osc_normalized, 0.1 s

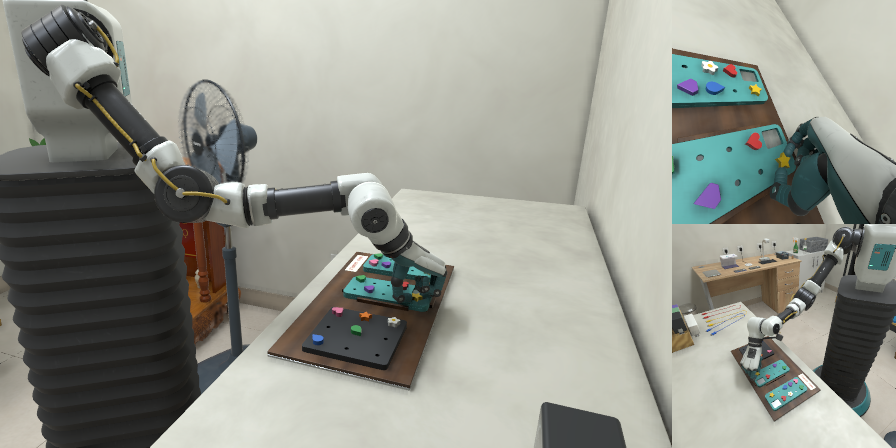R 586 -415 19, 0 0 -100, 99 10 0, 8, tips 18 30 107, 18 63 107, 7 44 67, -10 41 60, -21 40 54. Base. Camera 244 -1144 452, 23 91 -33, 97 -25 0

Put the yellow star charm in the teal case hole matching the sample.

[0.000, 0.000, 0.000, 0.000, 0.000, 0.000, 0.88, 0.000, 0.000, 0.000, 0.000, 0.000, 0.000, 0.000, 0.000, 0.000, 0.000, 0.000, 0.000, 0.000, 0.000, 0.000, 0.000, 0.000, 0.000]
